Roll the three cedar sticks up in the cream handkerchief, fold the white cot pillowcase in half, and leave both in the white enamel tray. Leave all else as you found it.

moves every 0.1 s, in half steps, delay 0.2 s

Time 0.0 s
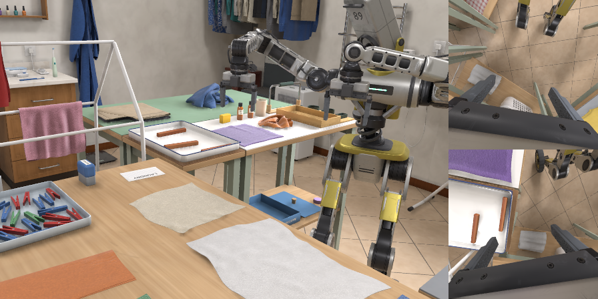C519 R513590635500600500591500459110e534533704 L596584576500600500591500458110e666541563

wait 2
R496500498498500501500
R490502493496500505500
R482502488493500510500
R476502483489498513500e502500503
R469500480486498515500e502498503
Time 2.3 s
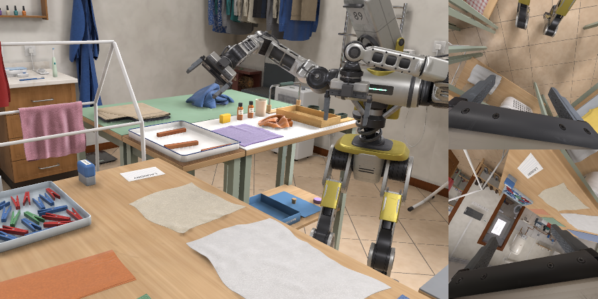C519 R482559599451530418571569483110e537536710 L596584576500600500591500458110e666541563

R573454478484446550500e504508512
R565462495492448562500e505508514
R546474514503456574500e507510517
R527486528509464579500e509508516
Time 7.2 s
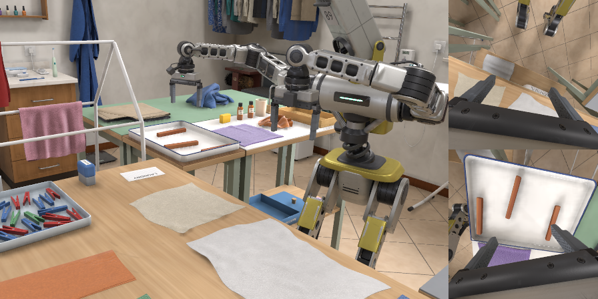C519 R461597672500600500410500543110e529548693 L549584535500600500581500441110e614542508

R498502501 B533499467
B545498456
L497502500 B554498448
R501500502 B559497443
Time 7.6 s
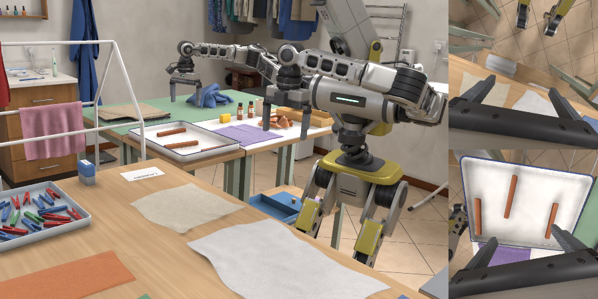C519 R460596676500600500413500549110e530548691 L538584532500600500576500435110e598541499

B561497441
L498500501 B559497442
B554497447
B545498456
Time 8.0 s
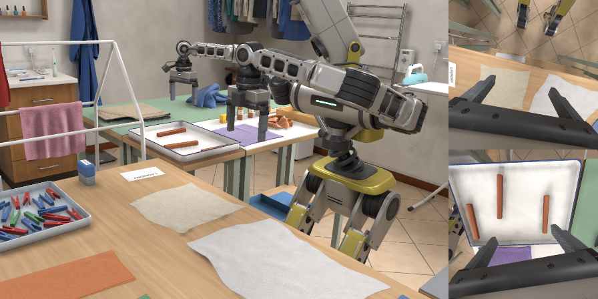C519 R457597684500600500424500565110e529548686 L505584528500600500562500422110e561541485

R498500501 B534499467
B520499479
B507500492
R502500499 L503498500
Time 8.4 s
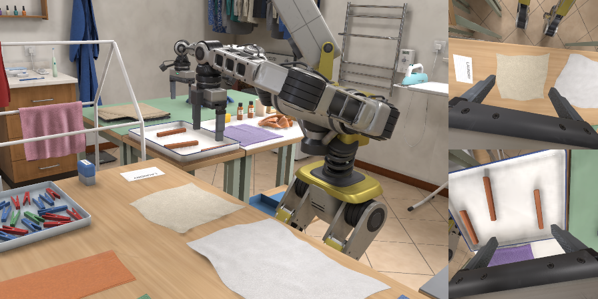C519 R455597688500600500431500573110e527548683 L487584528500600500554500416110e538541479

hold
hold
hold
hold
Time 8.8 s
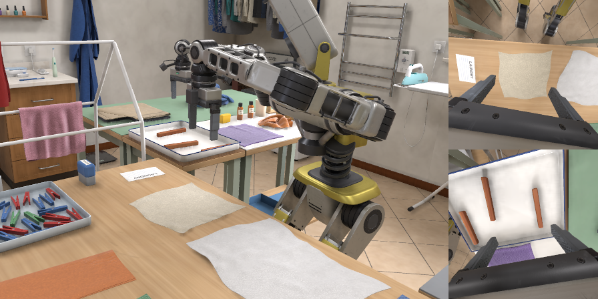C519 R456596689500600500432500573110e527548683 L487584528500600500553500415110e538541479

R498502501500500500475
R484514512
R469530522500500500460
R462544527500500500472
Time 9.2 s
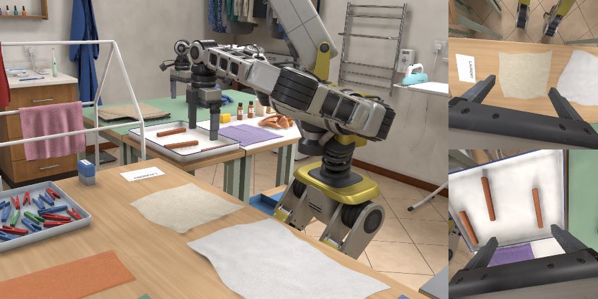C519 R454598690500600500432500573085e526548682 L487584528500600500553500415110e538541479

R461554528500500500478
R464566525
R471576521503500500497
R482566513
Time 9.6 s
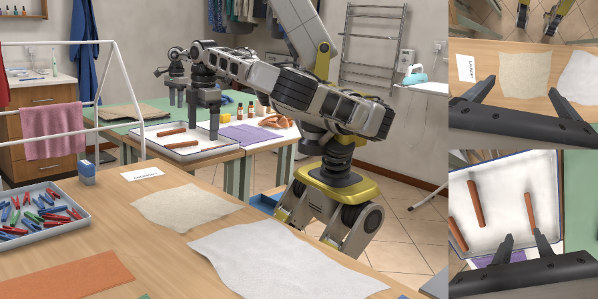C519 R447608695500600499432501573037e516553681 L487584528500600500553500415110e538541479

R492550506
R497534502
R498520501
R500508500
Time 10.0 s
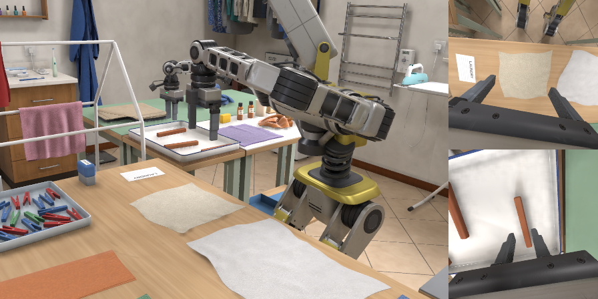C519 R443621697500600500432500573034e513556680 L487584528500600500553500415110e538541479

hold
hold
hold
R502524499
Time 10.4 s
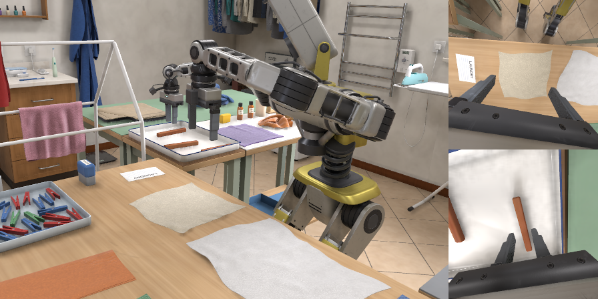C519 R443623697500600500432500573034e512556680 L487584528500600500553500415110e538541479

R503548500
R501556502
R501550502
R500532500
